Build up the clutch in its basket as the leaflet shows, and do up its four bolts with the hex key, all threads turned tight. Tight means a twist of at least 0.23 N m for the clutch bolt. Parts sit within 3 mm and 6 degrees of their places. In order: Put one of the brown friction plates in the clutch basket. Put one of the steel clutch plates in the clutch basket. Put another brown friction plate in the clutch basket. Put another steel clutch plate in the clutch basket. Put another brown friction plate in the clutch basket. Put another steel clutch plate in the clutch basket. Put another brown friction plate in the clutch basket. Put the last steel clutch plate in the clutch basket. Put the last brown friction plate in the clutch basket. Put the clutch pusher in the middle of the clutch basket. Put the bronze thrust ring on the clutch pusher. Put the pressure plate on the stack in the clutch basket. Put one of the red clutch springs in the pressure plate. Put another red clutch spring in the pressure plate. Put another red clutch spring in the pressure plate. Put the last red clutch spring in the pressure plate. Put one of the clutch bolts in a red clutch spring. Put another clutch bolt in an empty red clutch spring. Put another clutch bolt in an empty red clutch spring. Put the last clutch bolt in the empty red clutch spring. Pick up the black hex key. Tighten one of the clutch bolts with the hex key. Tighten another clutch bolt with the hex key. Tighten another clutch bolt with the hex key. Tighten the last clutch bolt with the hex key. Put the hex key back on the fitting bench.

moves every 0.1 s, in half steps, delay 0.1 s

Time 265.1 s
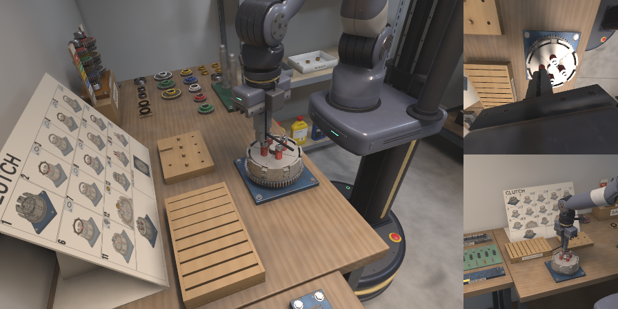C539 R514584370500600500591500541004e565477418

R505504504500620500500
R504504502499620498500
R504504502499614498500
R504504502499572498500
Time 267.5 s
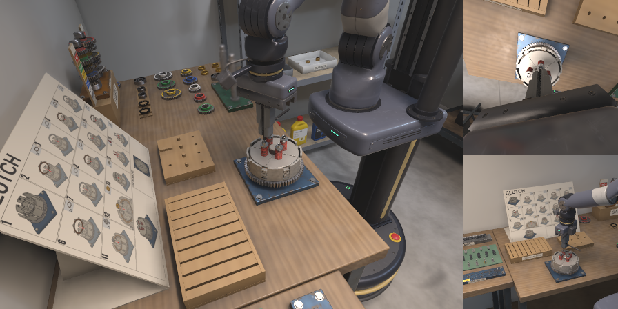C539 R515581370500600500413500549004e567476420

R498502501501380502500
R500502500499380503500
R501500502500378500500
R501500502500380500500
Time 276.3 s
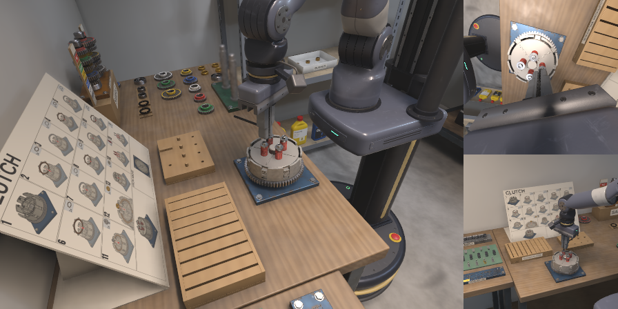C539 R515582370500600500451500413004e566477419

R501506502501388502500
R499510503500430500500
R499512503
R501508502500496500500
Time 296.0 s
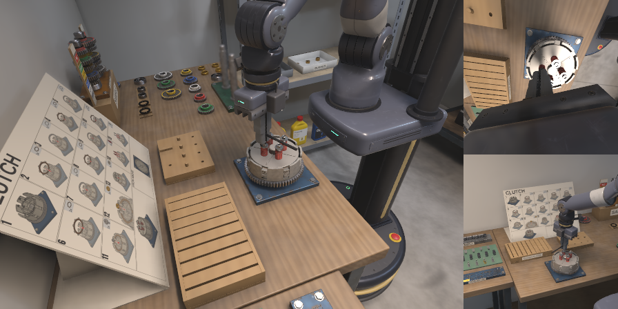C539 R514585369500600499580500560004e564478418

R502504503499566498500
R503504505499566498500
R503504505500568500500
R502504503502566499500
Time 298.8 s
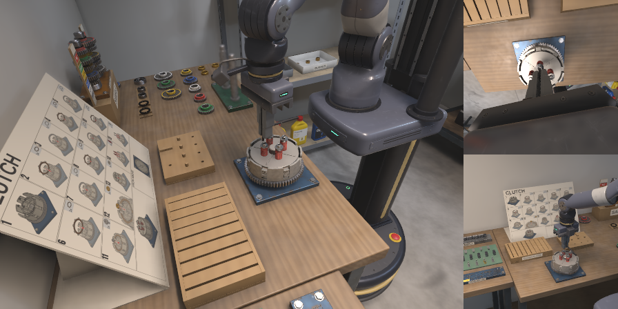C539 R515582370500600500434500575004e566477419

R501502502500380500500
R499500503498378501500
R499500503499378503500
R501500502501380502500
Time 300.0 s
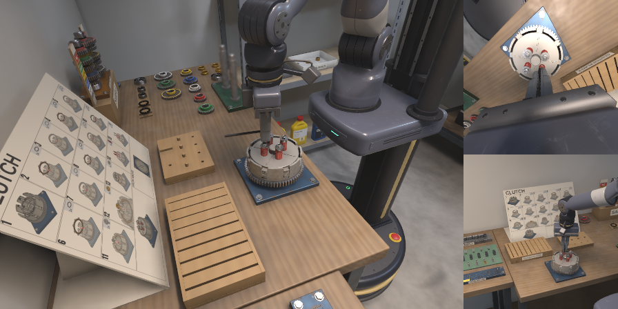C539 R515585370500600499503499400004e565477418

hold
hold
R501504502500528500500
R503504501500554500500
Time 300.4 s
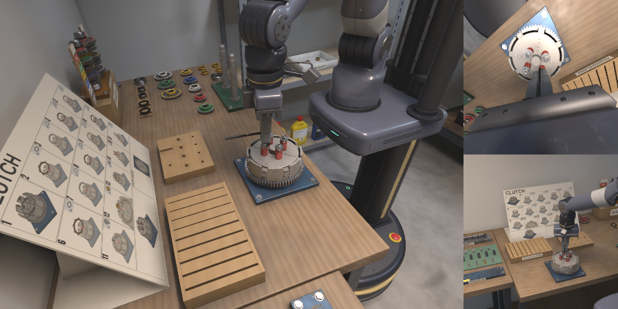C539 R515585370500600499496499400004e565477418

R502504499500564500500
R502504499500566500500
R502504499499566498500
R502504499499566498500
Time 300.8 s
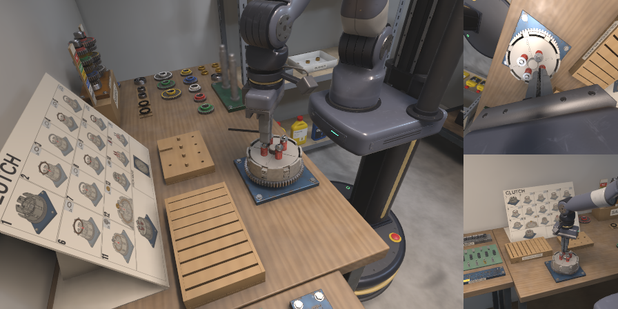C539 R515585370500600500451500413004e565477418

R502504499500566500500
R501504497500566500500
R499504498500566500500
R499504498499566498500
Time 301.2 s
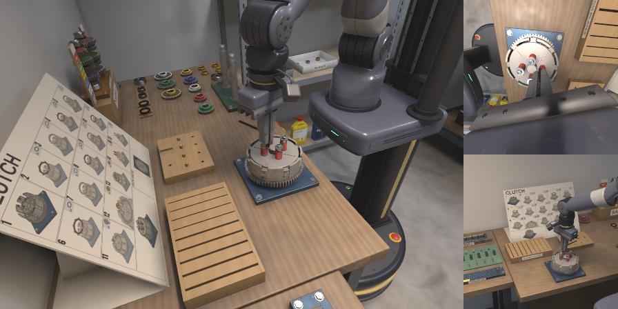C539 R515585369500600500416500446004e565477418

R500504500499566498500
R500504500500566500500
R499504498500566500500
R497504499500566500500
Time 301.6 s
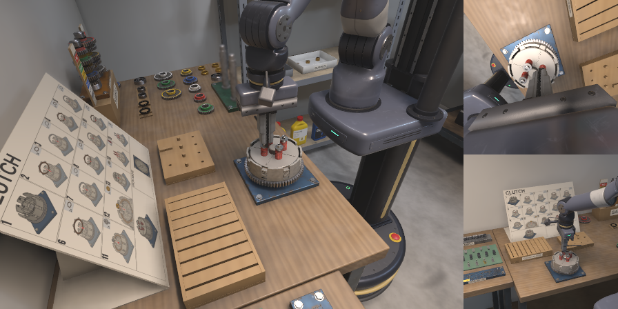C539 R515585369500600500400500491004e565478418

R497504499500566500500
R497504499500566500500
R498504501500566500500
R498504501500566500500
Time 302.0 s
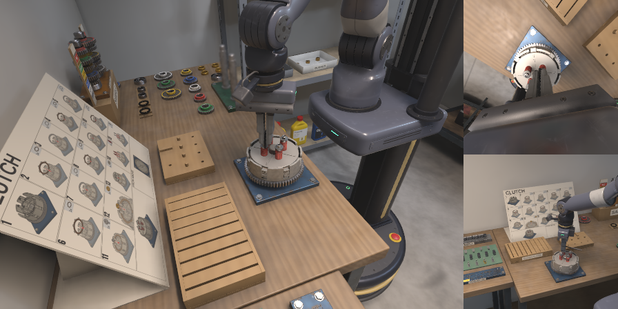C539 R515585368500600500408500538004e565478417

R497504502500566500500
R497504502500566500500
R497504502500566500500
R497504502500566500500
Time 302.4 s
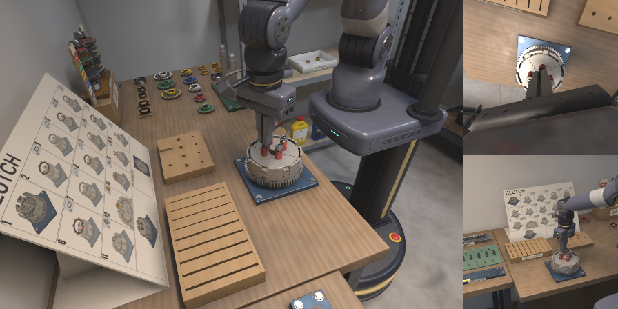C539 R515585368500600500436500577004e564478417

R497504502500566500500
R498504504500566500500
R498504504500566500500
R498504504500568500500
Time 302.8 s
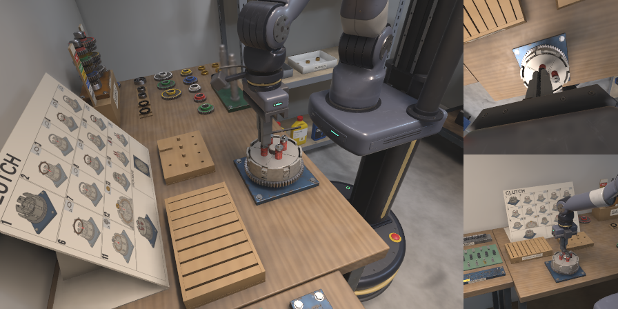C539 R514585368500600499478501598004e564478417

R496504505500568500500
R497506507500566500500
R499506506500566500500
R499506506501566497500
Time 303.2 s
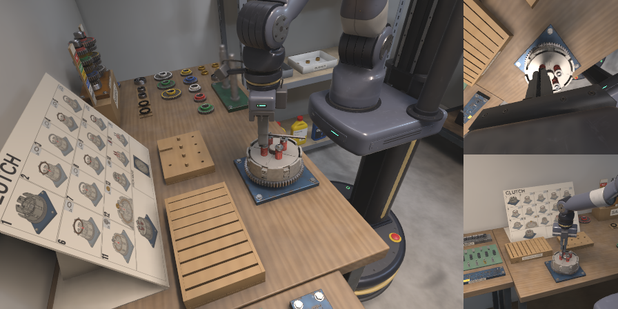C539 R514585369499600499527501596004e564478418

R500506504501566497500
R502506506502566499500
R502506506500566500500
R502506506499566498500
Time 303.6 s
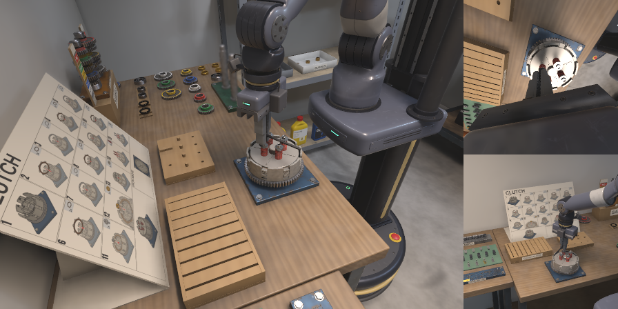C539 R513585369499600499568501573004e564478418

R503506508501566497500
R503506508502566499500
R503506508502568499500
R503506505501566497500
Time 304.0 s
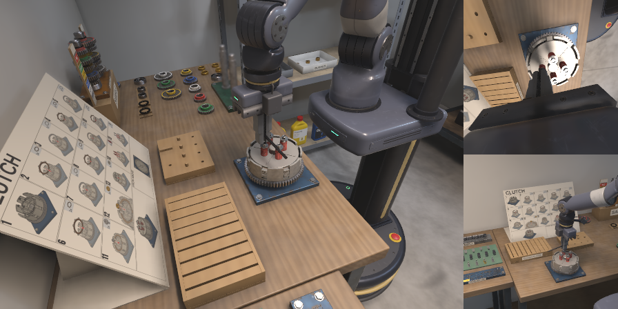C539 R513585369499600499594501533004e564478418

R503506505501566497500
R503506505502566499500
R506506506502566499500
R506506506499566498500
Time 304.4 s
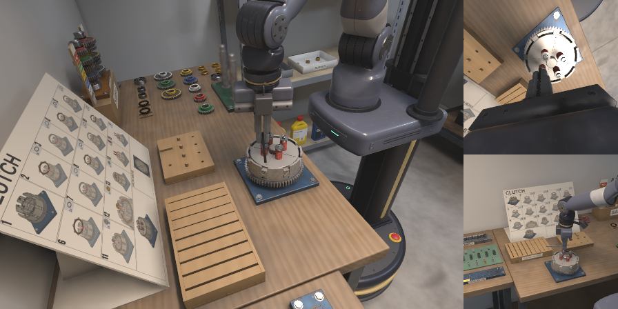C539 R514585370499600500599501485004e564478418

R505506504499566498500
R505506504501562497500
R505506504501538497500
hold
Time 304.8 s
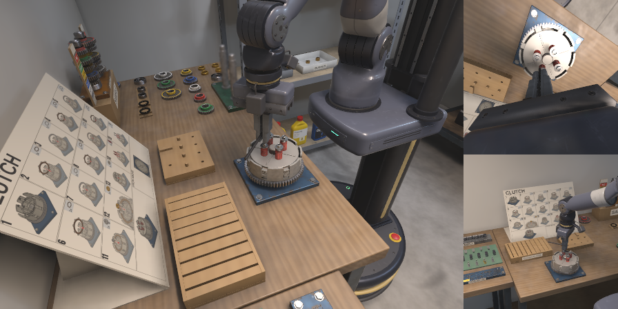C539 R514585370500600500586500448004e565477418

R504506502500504500500
hold
hold
R504486502502460499500
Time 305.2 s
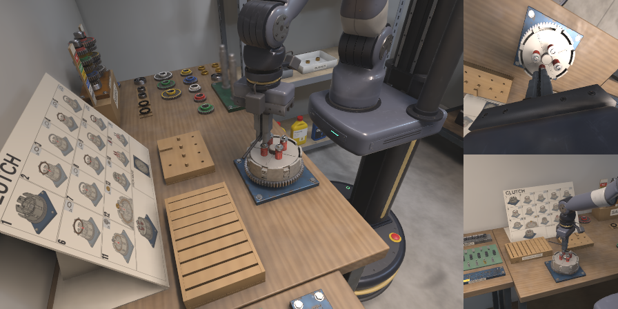C539 R514585370499600499585500447004e565477418

R503468501502420499500
R503472501500396500500
R507490503500386500500
R507500503500382500500
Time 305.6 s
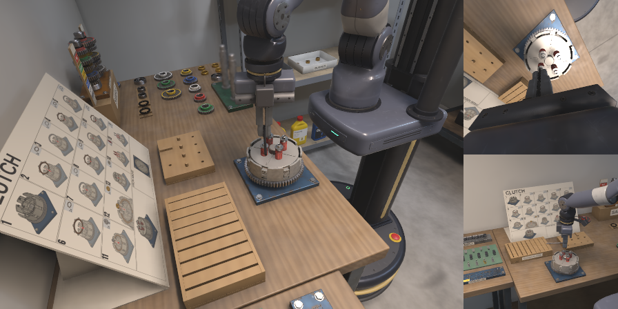C539 R515581370500600500599500516004e567476420

R503500501500382500500
R500502500500378500500
R501502502500380500500
R499502503500380500500
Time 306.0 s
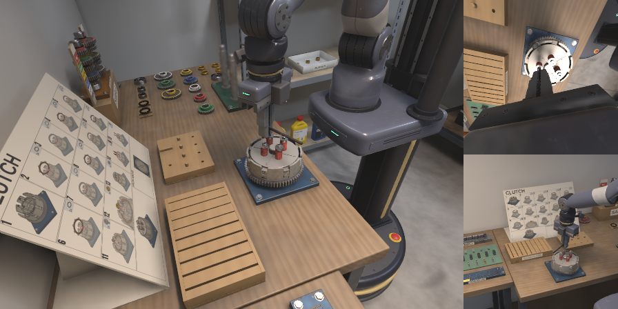C539 R515581370500600500549500587004e567476420

R499500503501380502500
R499500503501380502500
R501500502500380500500
R501502502500380500500
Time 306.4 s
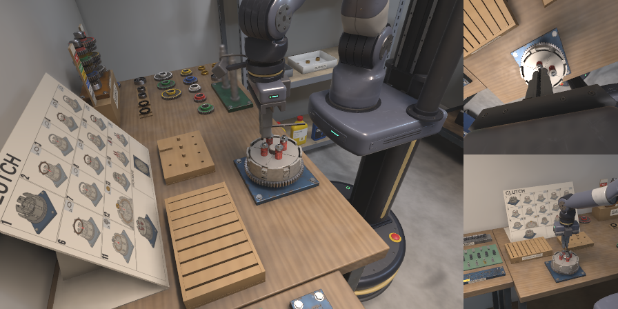C539 R515581370500600500463500593004e566477420

R501502502500380500500
R501502502500380500500
R501500502500380500500
R499500503498380501500
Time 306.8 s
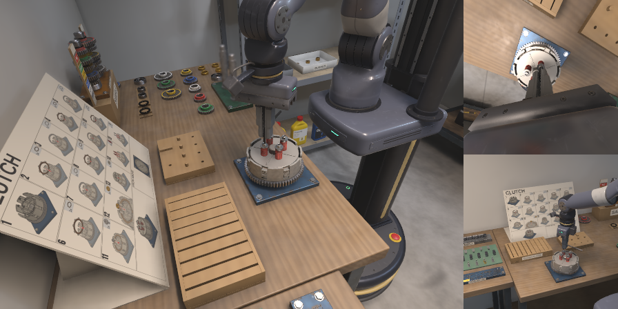C539 R515582370501600500404501528004e566477419

R499500503499380503500
R501502502501380502500
R501502502501380502500
R501502502500380500500
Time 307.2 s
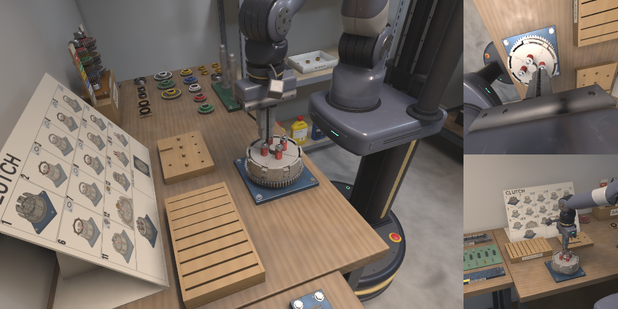C539 R515583370500600500418500443004e566477419

R501500502500380500500
R501502502501380502500
R499506503501388502500
R499510503500430500500
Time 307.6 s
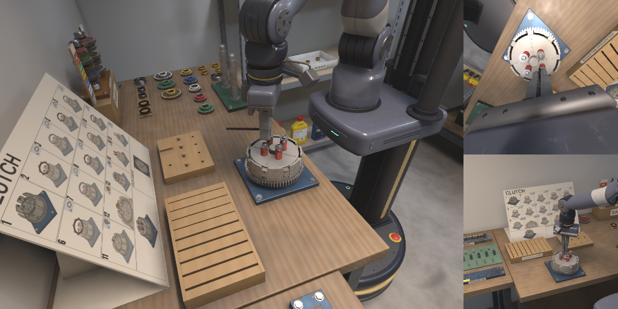C539 R515583370500600500492500400004e566477419

R501512502
R501508502500496500500
hold
hold
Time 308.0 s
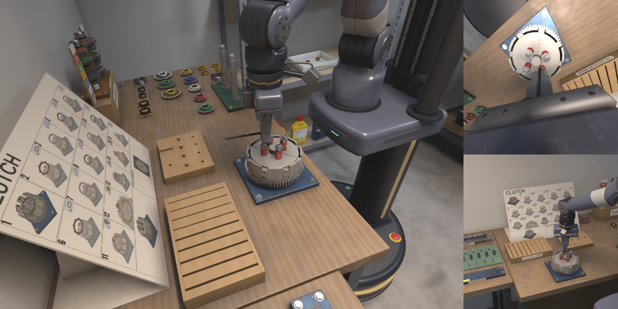C539 R515585370500600500503500400004e565477418

R501504502500526500500
R503504501498554501500
R502504499498566501500
R502504499499566498500
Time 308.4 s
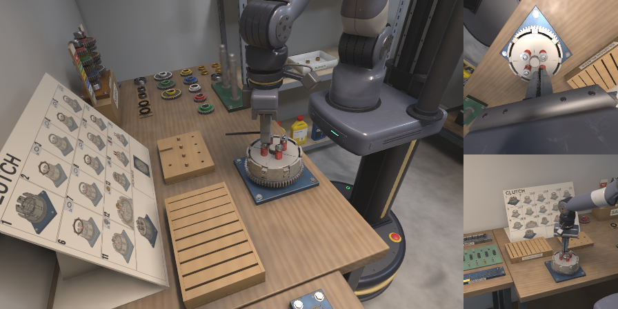C539 R515585370499600500473500404004e565477418

R502504499499566498500
R502504499499566498500
R501504497500566500500
R501504497500566500500
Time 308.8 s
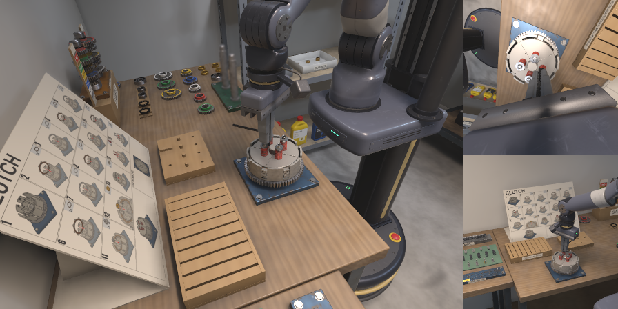C539 R515585369500600500431500427004e565477418

R502504499500566500500
R502504499499566498500
R499504498499566498500
R499504498500566500500
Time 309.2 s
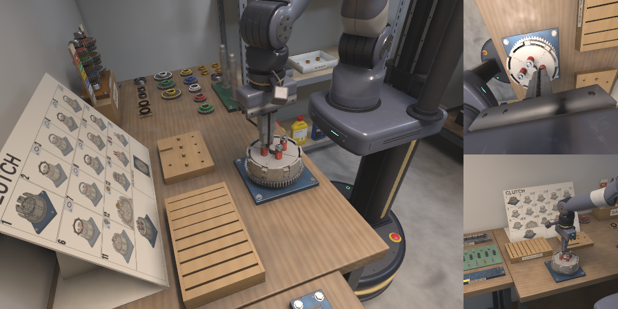C539 R515585369500600500405500467004e565478418

R499504498500566500500
R499504498500566500500
R497504499500566500500
R497504499498566501500
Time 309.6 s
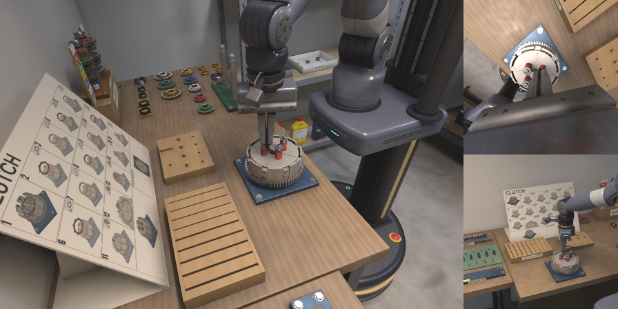C539 R515585368500600500401500515004e565478417

R497504499498566501500
R498504501500566500500
R497504502500566500500
R497504502500566500500
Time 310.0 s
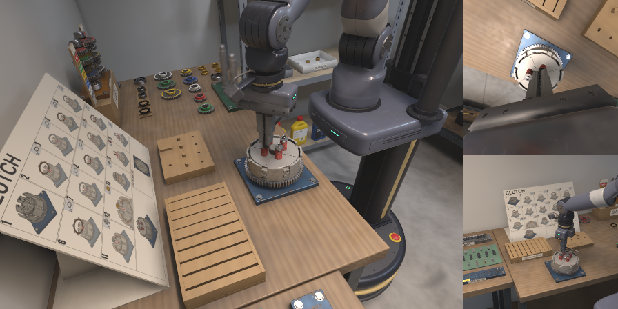C539 R515585368500600500419500559004e565478417

R497504502500568500500
R497506502500568500500
R497506502500566500500
R497506502499566498500
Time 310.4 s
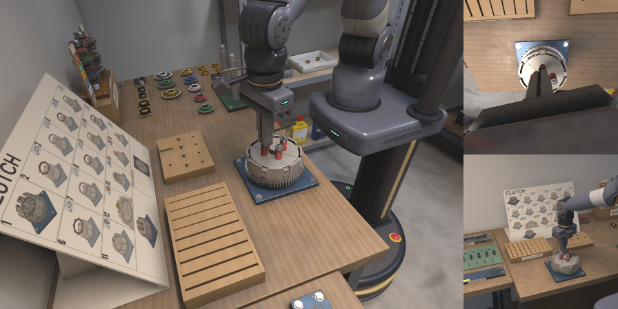C539 R515585368500600500456500590004e564478417

R496506505499566498500
R496506505500566500500
R498506504502566499500
R499506506502566499500
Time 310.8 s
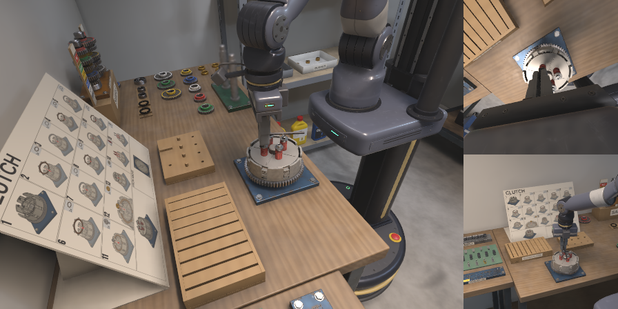C539 R514585368500600499503501600004e564478417

R497506507502566499500
R498506508500566500500
R499506506500566500500
R500506507502566499500
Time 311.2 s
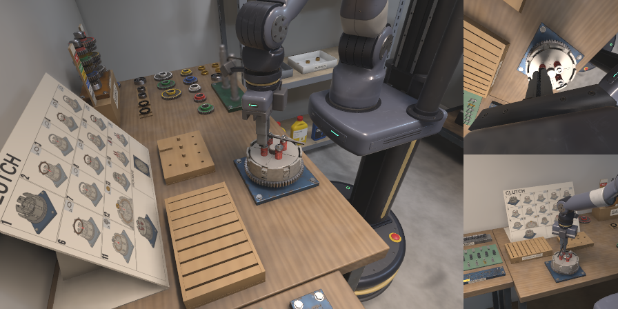C539 R514585369500600499549501587004e564478418

R500506507502566499500
R502506506500566500500
R502506506500566500500
R502506506501566497500
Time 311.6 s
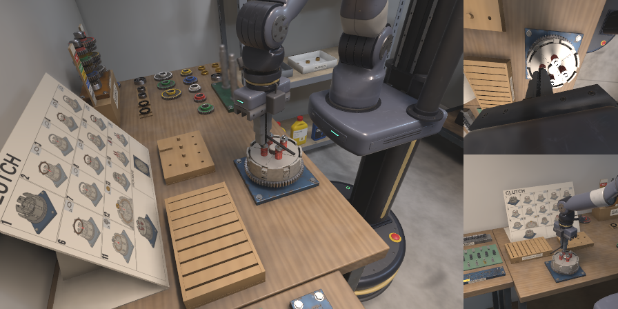C539 R513585369499600499584501554004e564478418

R503506508501566497500
R504506507501566497500
R504506507502566499500
R502506503500566500500
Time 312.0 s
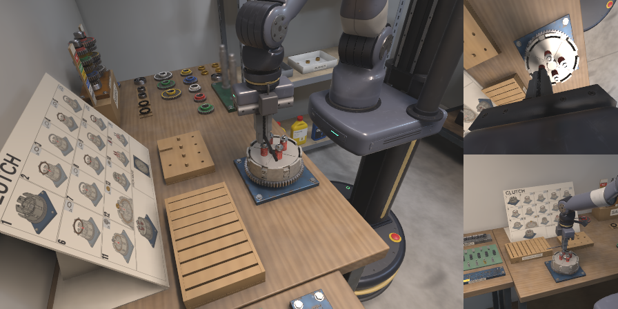C539 R514585370500600500600500509004e564478418

R503506505499566498500
R506506506501566497500
R506506506501566497500
R505506504502562499500
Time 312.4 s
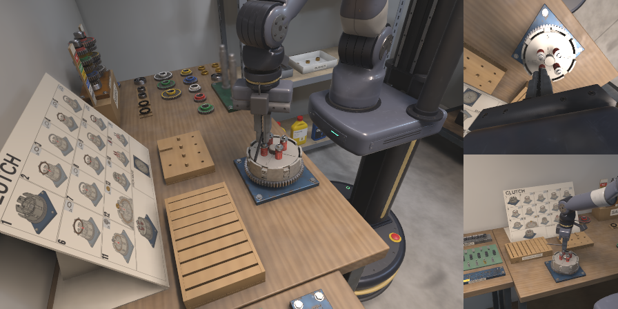C539 R514585370500600499592500462004e565477418

R504506502502538499500
R504506502
R504506502499504498500
hold
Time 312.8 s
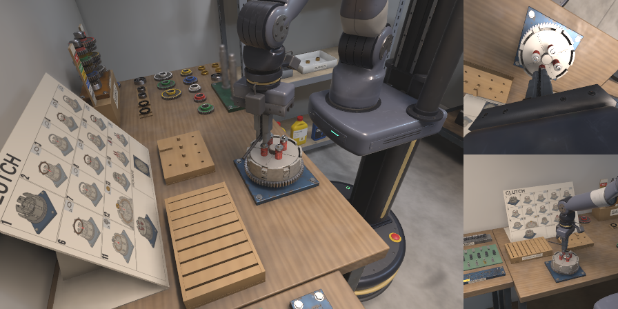C539 R514585370500600500585500447004e565477418

hold
R502486503502460499500
R501468502502418499500
R504472500500396500500
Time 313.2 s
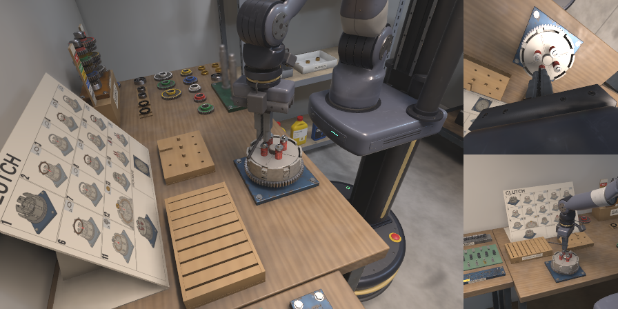C539 R514582370500600500597500474004e566477419

R508490502498386501500
R507500503500382500500
R501500502500382500500
R500502500500378500500
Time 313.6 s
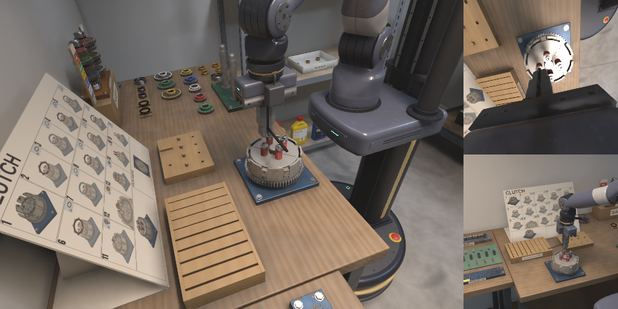C539 R515581370500600500582500557004e567476420

R501502502500378500500
R501502502500380500500
R499500503500382500500
R499500503499380503500
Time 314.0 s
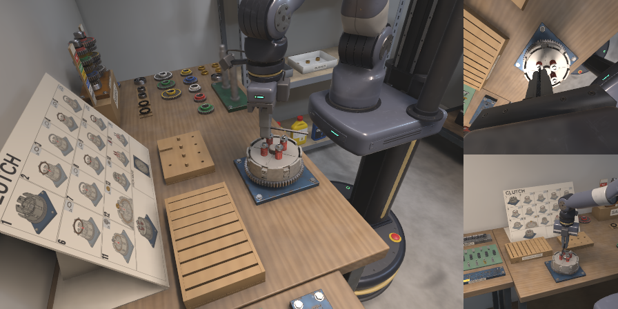C539 R515581370501600500506500600004e566477420

R501502502499380503500
R501502502500380500500
R501502502500380500500
R499500503500380500500
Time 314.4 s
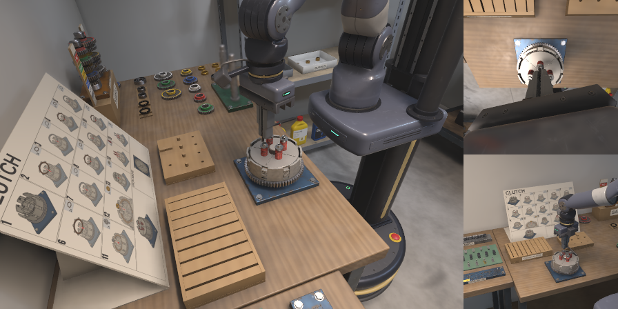C539 R515582370500600500426501567004e566477420

R501500502501380502500
R501502502501378502500
R501502502501380502500
R499500503500380500500
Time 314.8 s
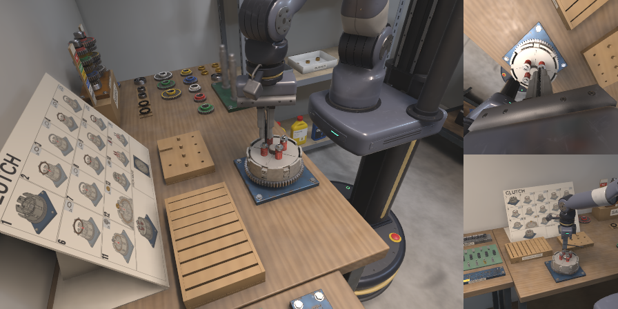C539 R515582370500600500401500484004e566477419

R501500502500380500500
R501500502500380500500
R501502502501380502500
R499504503498380501500
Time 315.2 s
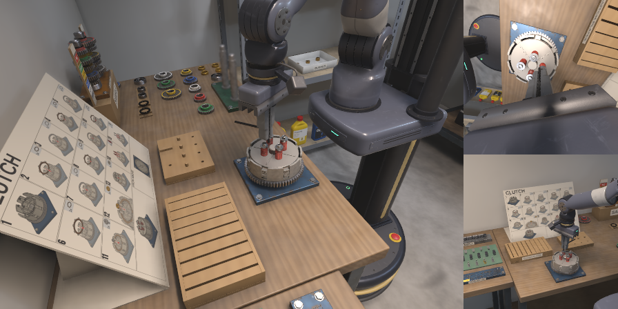C539 R515583370500600500451500413004e566477419

R499506503498386501500
R501510502500428500500
R501512502
R501508502
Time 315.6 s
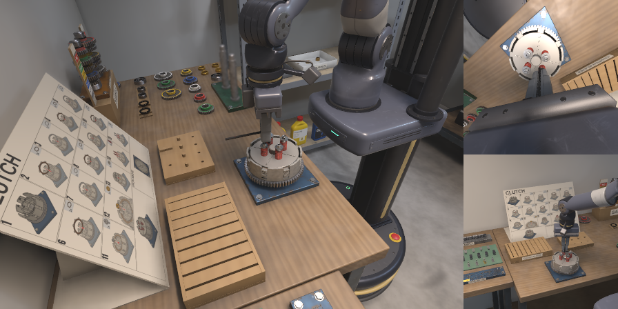C539 R515585370500600500503500400004e565477418

hold
hold
R501500502500526500500
R501500502500552500500
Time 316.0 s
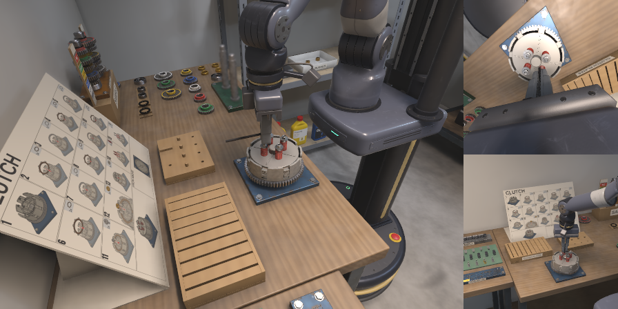C539 R515585370500600500495500400004e565477418

R502500499500562500500
R502500499500562500500
R500500500500546500500
R501498502500530500500
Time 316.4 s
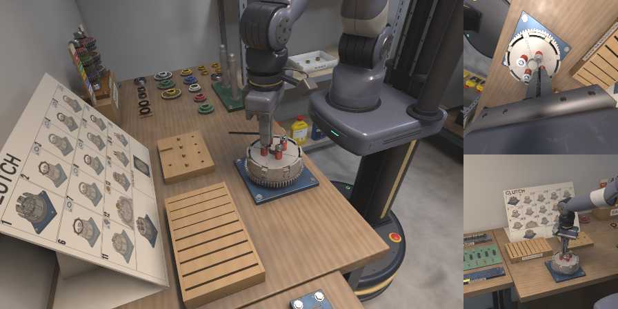C539 R515586369500600500455500411004e565478418

R501498502500522500500
R501498502500522500500
R501500502500522500500
R500500500498524501500
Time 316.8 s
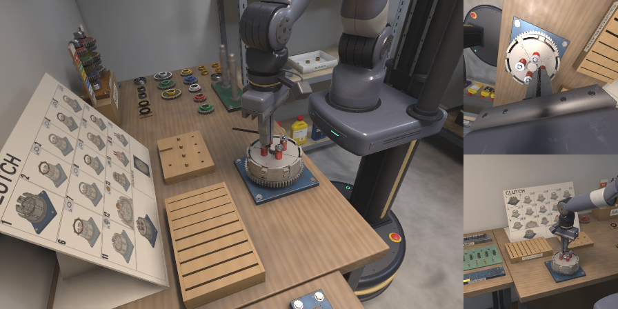C539 R515586369500600500440500420004e565478418

R500500500498538501500
R500498500500554500500
R500498500500562500500
R500498500499564498500
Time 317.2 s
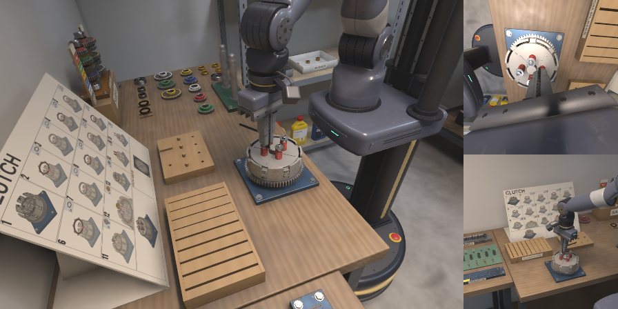C539 R515586369500600500416500446004e565478418

R500498500499564498500
R500500500500564500500
R500500500500564500500
R500498500500564500500
